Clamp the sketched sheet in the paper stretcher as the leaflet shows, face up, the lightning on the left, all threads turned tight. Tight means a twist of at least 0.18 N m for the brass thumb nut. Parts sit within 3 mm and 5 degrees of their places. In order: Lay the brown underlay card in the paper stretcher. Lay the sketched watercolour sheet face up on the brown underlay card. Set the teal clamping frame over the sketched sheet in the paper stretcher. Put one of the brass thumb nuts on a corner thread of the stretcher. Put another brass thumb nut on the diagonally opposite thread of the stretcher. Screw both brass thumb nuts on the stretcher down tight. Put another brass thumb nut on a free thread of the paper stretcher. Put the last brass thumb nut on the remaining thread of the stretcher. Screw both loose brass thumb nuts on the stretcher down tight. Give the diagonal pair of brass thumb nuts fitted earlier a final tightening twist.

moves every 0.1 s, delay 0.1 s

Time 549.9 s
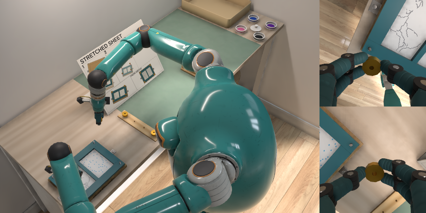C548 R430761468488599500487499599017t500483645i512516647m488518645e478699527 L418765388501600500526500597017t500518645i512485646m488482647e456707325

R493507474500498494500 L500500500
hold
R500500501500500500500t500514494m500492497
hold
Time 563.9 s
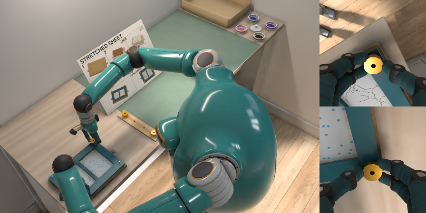C548 R423781455500600500440500580018t500480645i512514647m488515646e470711511 L417780387500600500402500479018t500521645i512485646m488486647e459717326

R500500500500556500500 L498500500500556500500t500491497m500510496
R500501500500556500500 L498500500500556500500
R500501500500556500500 L498500500500556500500
R500501500500556500500e503510499 L498500500500555499500
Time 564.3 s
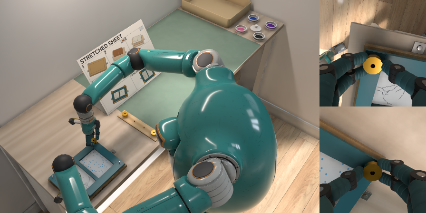C548 R423781455500600500519500598018t500480645i512514647m488515646e471713511 L417780387500600500419500559018t500520645i512485647m488486647e458714326

R500501500500557500500 L498500500500557499500
R499501500500556500500 L498500501500556500500
R500501500500556500500 L498500501500556500500
R500501500500556500500 L498500501500556500500
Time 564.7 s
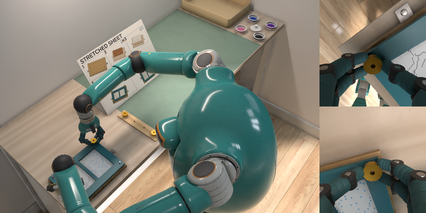C548 R423781455500600500586499552018t500480645i512514647m488515646e472717511 L417780386500600500489500599018t500520645i512485647m488486647e457711326

R499501500500556500500 L498500501500556500500
R500501500500556500500 L498500501500557500500
R500501500500556500500 L498500502500556499500
R500501500500556500500e503513497 L499500502499556499500
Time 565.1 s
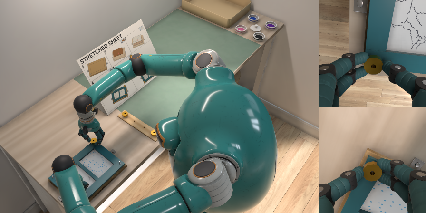C548 R423781455500600500598500482018t500480645i512514647m488515646e473720510 L417780386500600500558500581018t500521645i512486647m488486647e457709325

R500501501500557500500 L499500502500556500500
R500501501500556500500 L499500501500556499500
R500501501500556500500 L499500501500556499500
R500501501500556500500t500507497i500493497m500495498 L500500501500556499500t500493498i500506498m500507498
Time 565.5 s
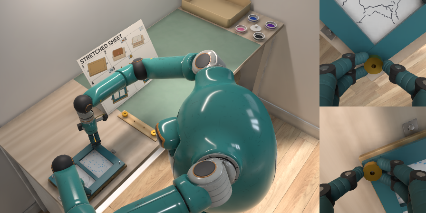C548 R423781455500600500543500410018t500480645i512514647m488515646e474725509 L417780386500600500600500501018t500521645i512486646m488486647e456707326

R500501501501556500500t500502499i500497499m500498499 L500500501500556500500t500497499i500502499m500502499
R500501501501548500500t500499500i500501500m500501500 L500500501499549500500t500501500i500499500m500499500
R501501501500509500500t500498500i500502500m500502500 L500500500499509500500t500502500i500498500m500498500
R500501501500468500500t500497500i500503500m500503500 L500500500500468500500t500503500i500497500m500497500
